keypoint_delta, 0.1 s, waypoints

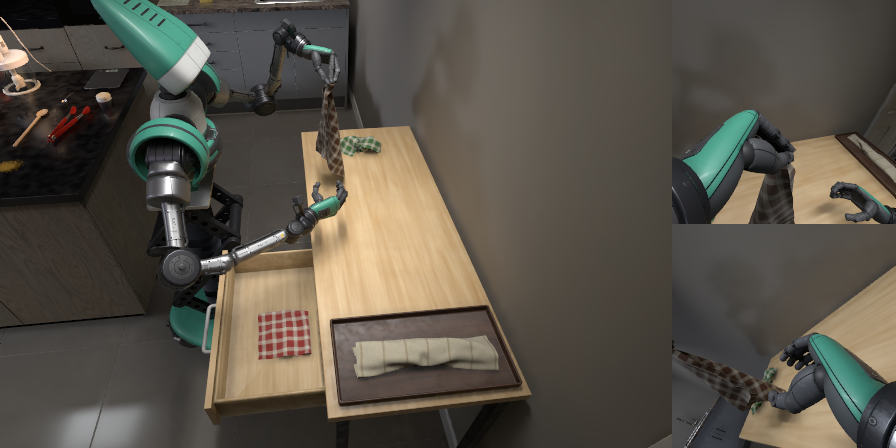R -24 825 1014, -3 -1 100, 100 0 3, 50, tips 15 15 124, 21 80 125, 4 79 125, -13 80 122, -28 82 109. L -17 573 1223, 25 67 -70, -96 23 -12, 0, tips 15 -38 125, 21 -49 125, 5 -49 126, -13 -47 121, -28 -49 110. Base. Camera 1863, 0 70 71, 100 0 0

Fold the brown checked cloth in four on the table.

R506499544496500497487500501t500500500m500500500r500500500l500500500 L500500500501500500501500500t504471488i498515493m500508495r500500500l500500500 B500500500
